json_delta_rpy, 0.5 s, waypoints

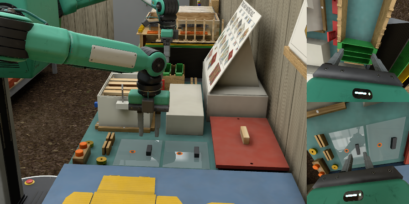R 557 -378 852, -1 1 -100, 100 -1 -1, 34. L 578 215 917, 0 0 -100, 0 100 0, 88. Base. Camera 652 -1400 1344, -8 93 -36, 100 8 0

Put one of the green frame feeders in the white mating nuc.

{"right": {"position": {"x": 0.0, "y": -0.2, "z": -0.2}}, "left": {"position": {"x": 1.4, "y": 0.4, "z": -5.2}, "rotation": {"roll": 0.3, "pitch": -0.2, "yaw": 0.1}}}
